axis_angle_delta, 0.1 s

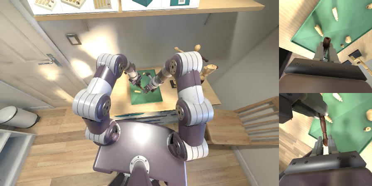R 441 25 127, 6 41 -91, 77 -60 -22, 20. L 494 94 130, 12 -23 -97, 76 -61 24, 18. Base. Camera 10 11 801, 51 8 -86, 15 -99 0

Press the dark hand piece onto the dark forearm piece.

right position: -0.2 -0.2 0.0; rotation: -0.85 0.52 -0.08 0.6; gripper: 0.0
left position: 0.1 0.2 0.0; rotation: 0.90 -0.43 0.09 0.5; gripper: 0.0
base: 0.0 0.0 0.0
